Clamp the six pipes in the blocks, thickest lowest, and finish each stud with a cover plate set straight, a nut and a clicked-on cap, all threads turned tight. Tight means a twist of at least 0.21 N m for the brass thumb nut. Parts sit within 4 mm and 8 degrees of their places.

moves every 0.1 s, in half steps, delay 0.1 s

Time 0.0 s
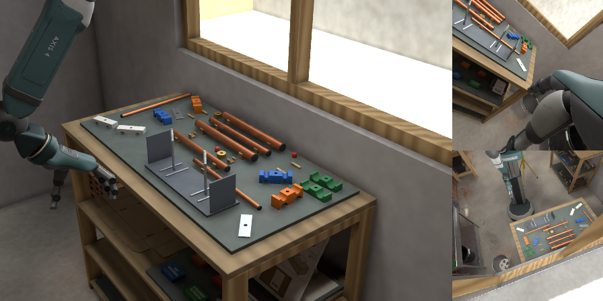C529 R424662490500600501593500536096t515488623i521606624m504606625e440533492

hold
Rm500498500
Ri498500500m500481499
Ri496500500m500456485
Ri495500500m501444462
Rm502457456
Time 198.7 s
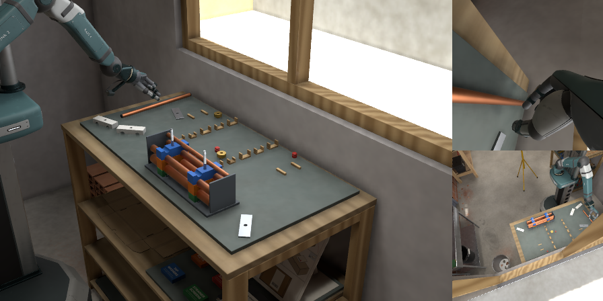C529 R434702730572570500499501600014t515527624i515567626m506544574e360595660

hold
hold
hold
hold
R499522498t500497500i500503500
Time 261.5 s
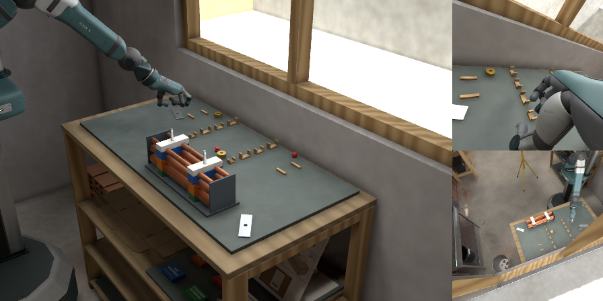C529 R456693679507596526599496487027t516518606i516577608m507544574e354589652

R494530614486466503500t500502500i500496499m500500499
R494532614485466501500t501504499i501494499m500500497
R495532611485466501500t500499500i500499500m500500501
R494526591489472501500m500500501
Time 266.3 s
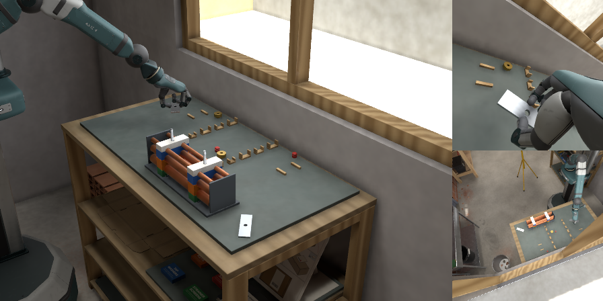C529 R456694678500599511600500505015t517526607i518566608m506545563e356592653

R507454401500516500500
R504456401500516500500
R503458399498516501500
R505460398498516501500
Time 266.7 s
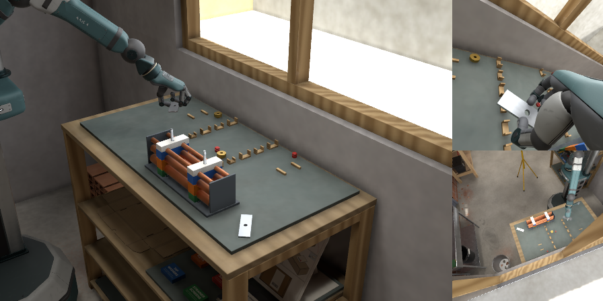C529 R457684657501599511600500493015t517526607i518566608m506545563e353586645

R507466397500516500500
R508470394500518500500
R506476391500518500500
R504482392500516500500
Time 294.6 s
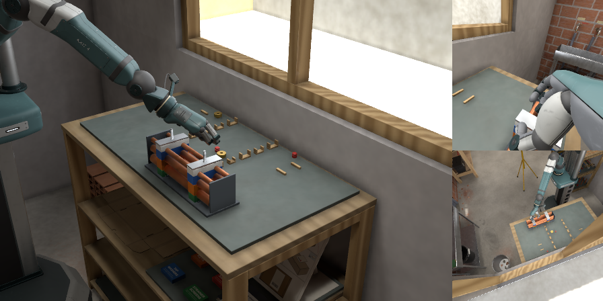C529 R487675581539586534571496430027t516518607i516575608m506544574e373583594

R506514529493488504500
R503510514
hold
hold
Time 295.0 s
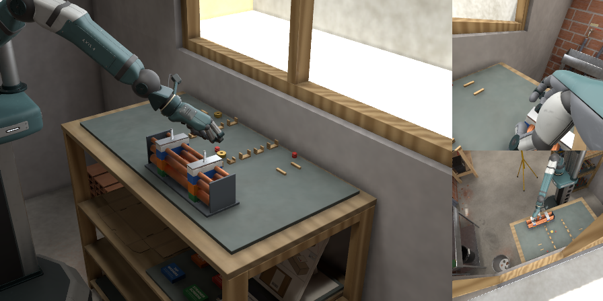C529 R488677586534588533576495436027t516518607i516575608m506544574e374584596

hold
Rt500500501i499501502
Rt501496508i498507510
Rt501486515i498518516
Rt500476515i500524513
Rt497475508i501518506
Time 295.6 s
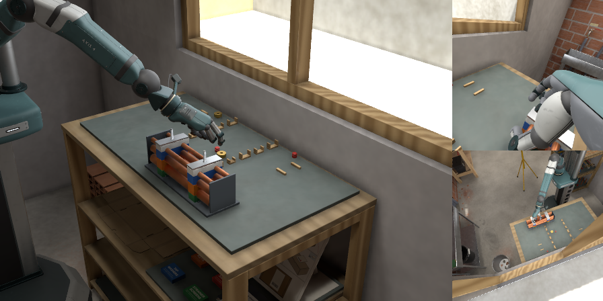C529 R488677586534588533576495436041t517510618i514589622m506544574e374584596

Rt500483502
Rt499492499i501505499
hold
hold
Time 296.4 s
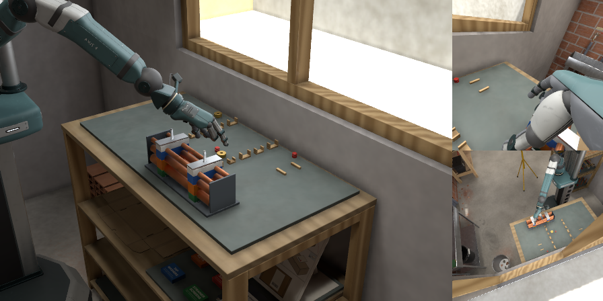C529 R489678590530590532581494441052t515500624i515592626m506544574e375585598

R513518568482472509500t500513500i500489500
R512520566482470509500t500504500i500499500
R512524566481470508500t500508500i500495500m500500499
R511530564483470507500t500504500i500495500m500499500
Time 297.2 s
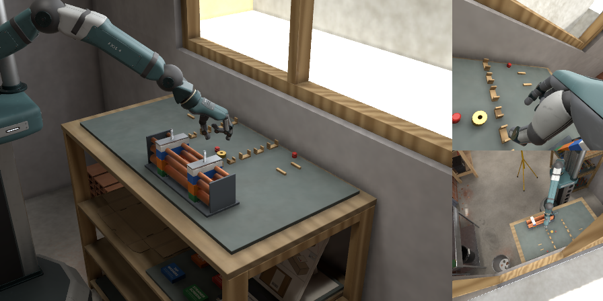C529 R493690615508599514598495482029t515516624i515577626m506543574e383595608

R509548556483470507500t500502500i500497500m500500499
R508546554483470507500t500499500i500503500m500500501
R507538544487476505500
R503528532492484502500
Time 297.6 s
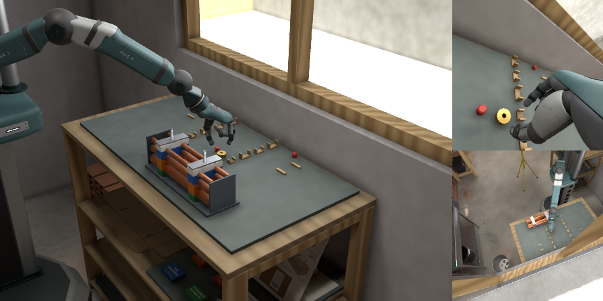C529 R495700626501600503600499505024t516519624i516574625m506543574e388605613

R502514517496492500500
hold
hold
hold
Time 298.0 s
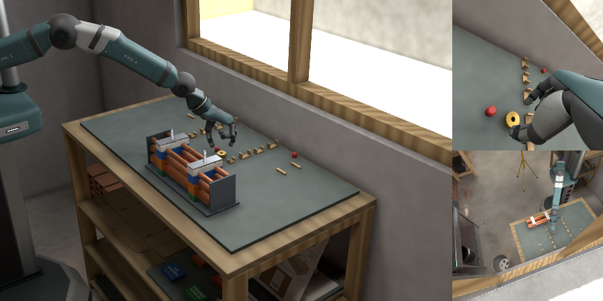C529 R496702629500600500600500510027t515518624i516576626m506544575e390609615

R500518500
R500538500
R499544498
R499536498
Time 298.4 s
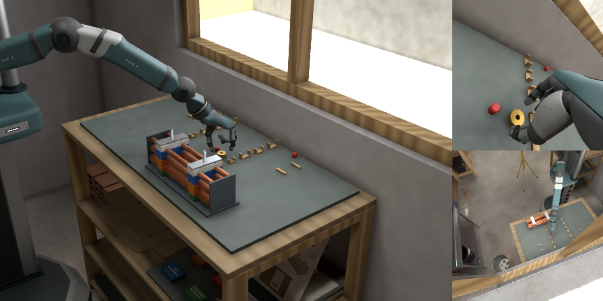C529 R496707629500600500600500510027t515518624i516576626m506544575e390611615

R500520500
R500506500
hold
hold
Rt500505500i500495500
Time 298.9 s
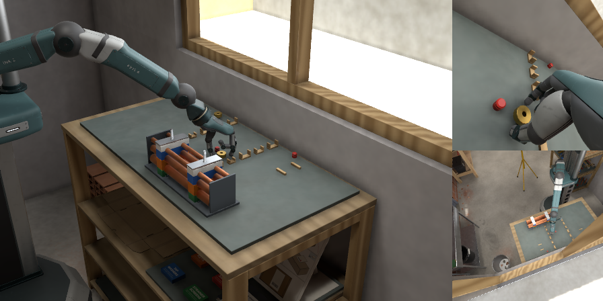C529 R496711629500600500600500510027t515518624i516576626m506544575e391614615

hold
Ri500495500
Rt500504500i500495500
Rt500504500i500495500
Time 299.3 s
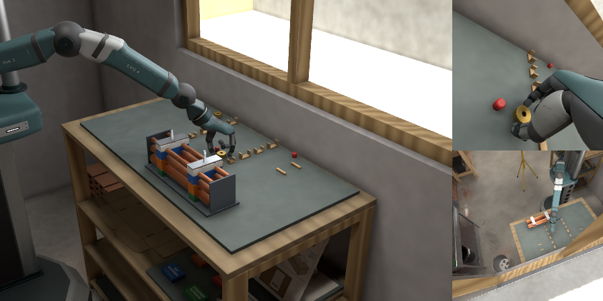C529 R496711629500600500600500510020t516522624i516571626m506544575e391614615

Ri500495500
Rt500504500i500495500
Rt499499500i499497500
Rt500503499i500496499m500500499
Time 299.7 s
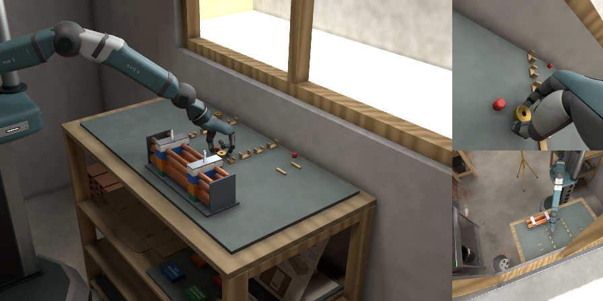C529 R496711629500600500600500510015t516525625i516567626m506544575e391614615

Rt500507498i501492497m500500497
Rt501512497i502490497
Rm500500497
R500492500i501491498m500500497
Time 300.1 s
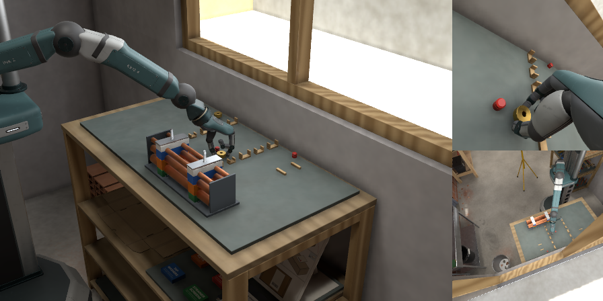C529 R496711629500600500600500510014t516526624i516565625m506544572e391614615

R500480500m500500497
R496462488500502500500t500510498m500500497
R493444470500504500500
R490432447500508500500m500500497
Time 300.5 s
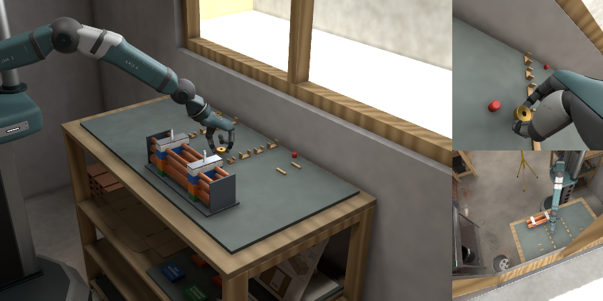C529 R495706628500600500600500509013t516526624i515566625m506544568e390611615

R489430427500510500500
R486432417500512500500
R484434414501514502500m500500497
R484434414501514502500
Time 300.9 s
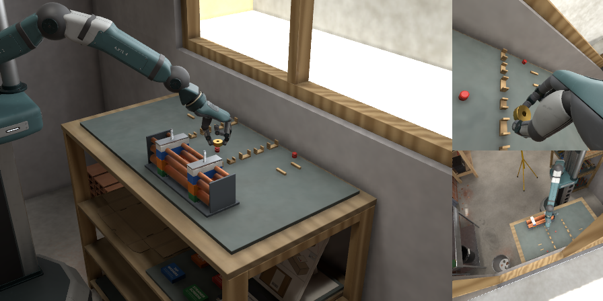C529 R493692613501600500600499501013t515526624i515566625m507544566e386600609

R485434411500514500500
R484438409500514500500i501490497m500501498
R484442405498514501500
R483452403498514501500
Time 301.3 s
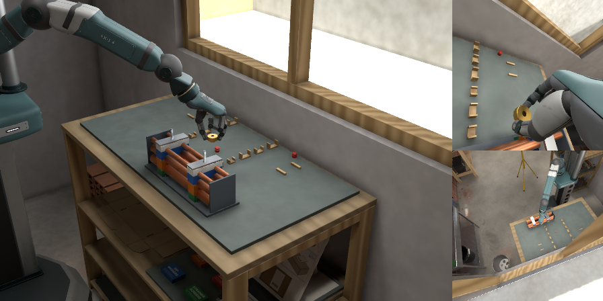C529 R489678594500600500600500490014t515526624i515565625m507545563e380591602

R481462399500516500500
R483474407500514500500
R488488425500512500500
R492498450500508500500
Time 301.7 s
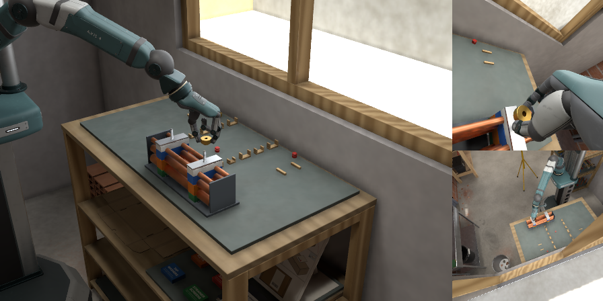C529 R486671575500600500598500480014t515526624i515565625m507545562e376587595

hold
hold
R499498498
hold
R499500498
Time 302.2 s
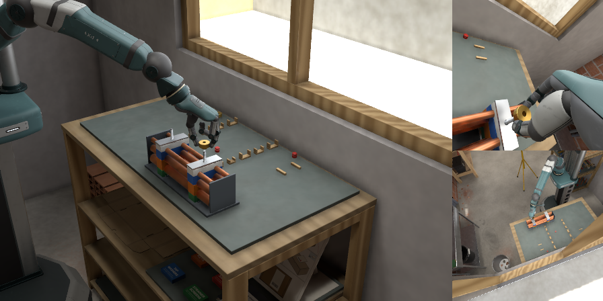C529 R485671571500600500597500477014t515526624i515565625m507545562e375587592

R500502500501502502500
R500504500
R500504500503504501500
R499506498
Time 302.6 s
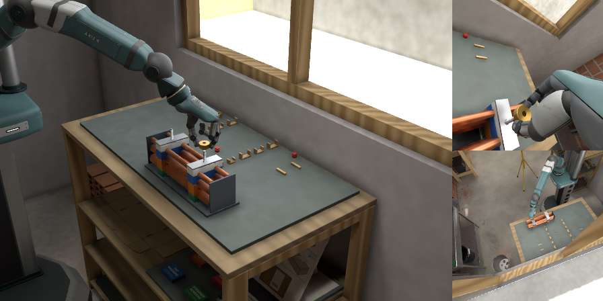C529 R485672571500600501597501477014t515526624i515565625m507545562e376587592

R499508498
R500510500
R500510500
R500510500
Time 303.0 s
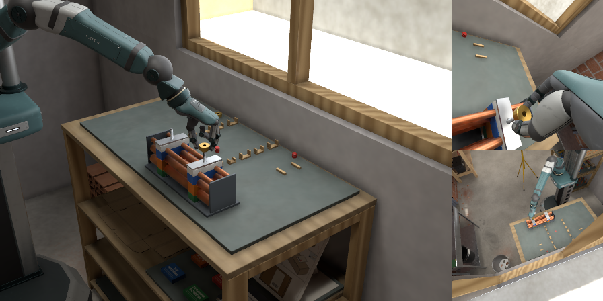C529 R485674571500600502597501475014t515526624i515565625m507545562e376588592

R500512500
R500512500
R499510498
R499510498
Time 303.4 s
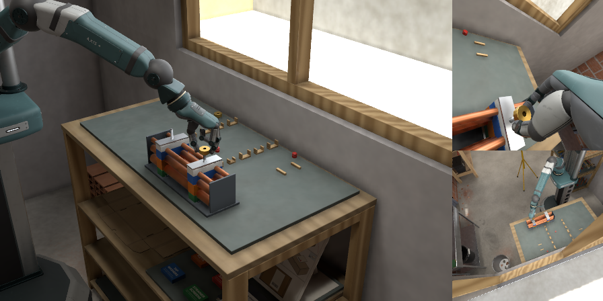C529 R485676571499600502597501475014t515526624i515565625m507545562e377589592

R499510498
R500512500
R500512500
R500512500
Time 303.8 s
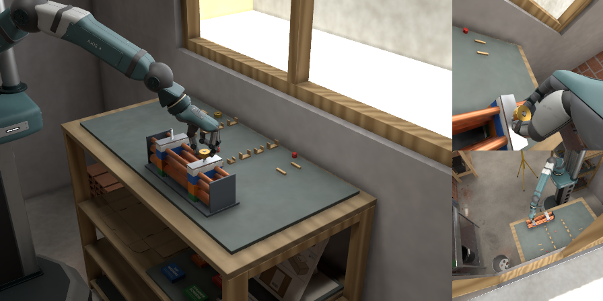C529 R485679571500600502597501475014t516526624i515565625m507545562e378590592

R500510500
R499508498
hold
hold
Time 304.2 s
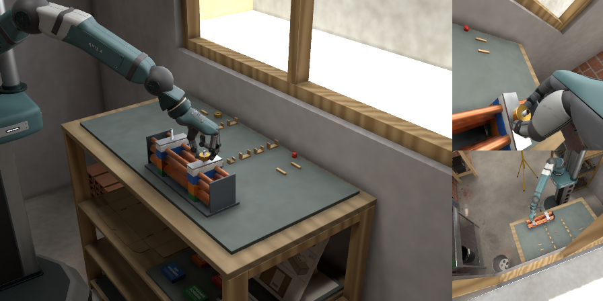C529 R485681571499600502597501475014t516526624i515565625m507545562e378591591

Rt499510498
hold
Rt499505499i501495499
Rt500500499i500500501
Rt500498500i500502500
Rt500496500i500504500
R500500500t500493500i500508499m500499503
Rt500493500i500509500m500499506
Rt500496500i500506500
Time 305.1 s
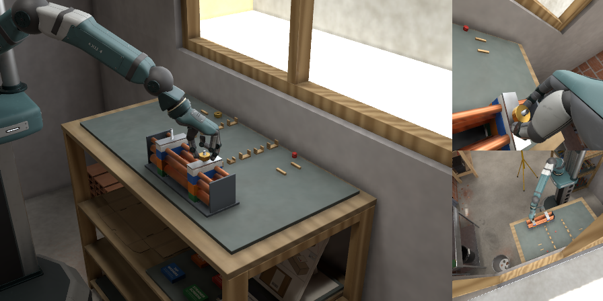C529 R485681570500600502597501475020t516522624i515570625m507545563e378591591

Rm500500506
R492498493m500500506
R475496482497500499500m500500505
R463496481t499501500m500500504
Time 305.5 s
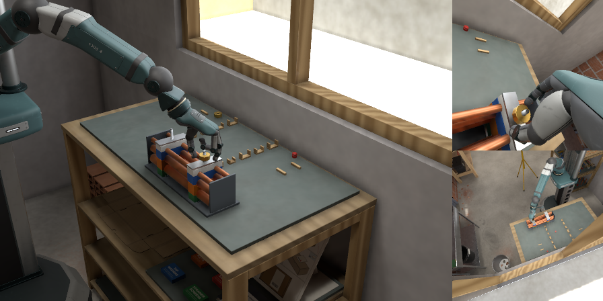C529 R484681570500600501597501475027t516518624i515575625m507544570e378590591

R459498490
R463500503500500500500
R469500514
R475500522500498500500
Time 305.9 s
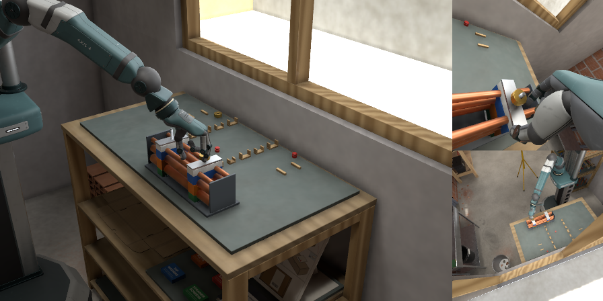C529 R477680568500600500597500475027t515518624i515577625m507544574e373584591

R486500530500494500500i500498500
R499500532i501498500
R511500535501494502500
R524500528500494500500i502502501
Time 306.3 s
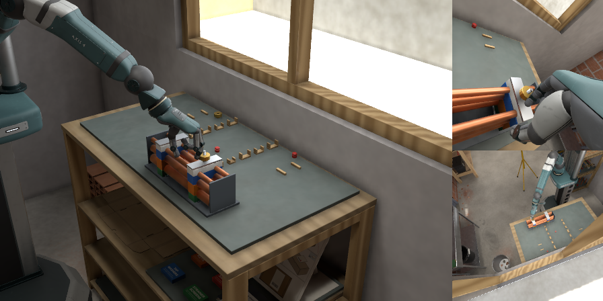C529 R473680572501600500597499477024t515519624i514573625m507544574e371581593

R533502519i501505501
R535504506i500508501
R534502491i499511501
R527502479500502500500i499513501
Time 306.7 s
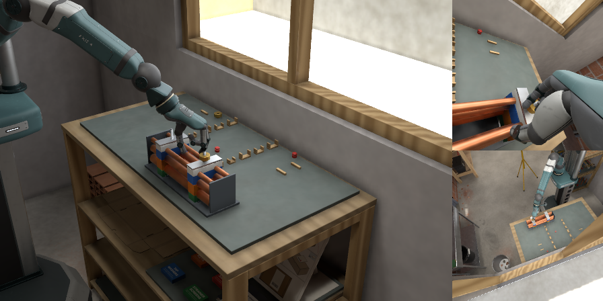C529 R478680577501600500598500480022t515519624i517567624m507544574e374584594

R516500467500504500500i498512501
R503500462500506500500
R489500467500506500500i498502500
R480500479i499497500
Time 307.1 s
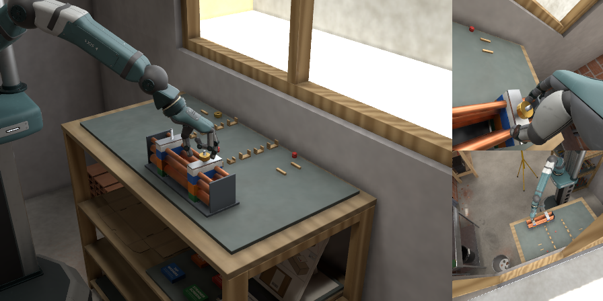C529 R482680571500600500597500477028t515519624i515581626m507544574e376587592

R473500487500502500500i500495500
R471498497
R471500509i501495500
R478500518500498500500i501495499
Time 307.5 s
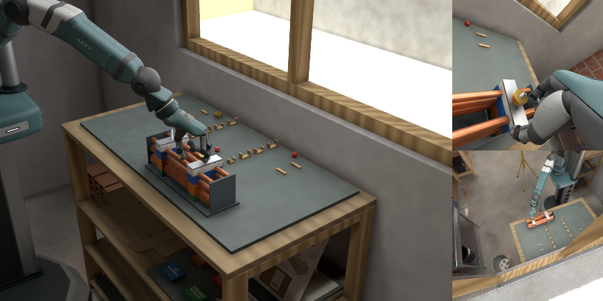C529 R477680568500600500597500475028t515519624i514579626m507544574e373584591

R485500528500496500500i501495499
R498500535500494500500i502495499
R511500535500494500500i502498500
R523502526501494502500
